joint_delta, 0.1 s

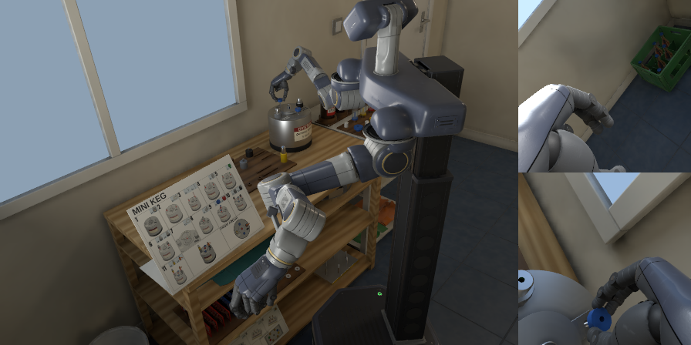R joints 87 71 -19 37 50 -86 -55, 286 -777 224, 0 0 -100, 96 -27 0, 19, tips 15 29 124, 24 62 126, 6 64 125, -10 42 56, -22 42 51. L joints 3 73 69 97 -39 -99 -64, 445 501 258, 0 0 -100, -95 -33 0, 45, tips 15 -17 124, 24 -76 126, 7 -77 125, -10 -40 66, -21 -39 60. Torso joints 601. Base. Camera 406 1125 979, 1 -85 -52, -100 4 -8

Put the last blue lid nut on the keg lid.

R500489500502498508495485t502515496i499493498m500492497r500500500l500500500 L500500500500500500500499t500500500i500500500r500500499l500500500 B500500500
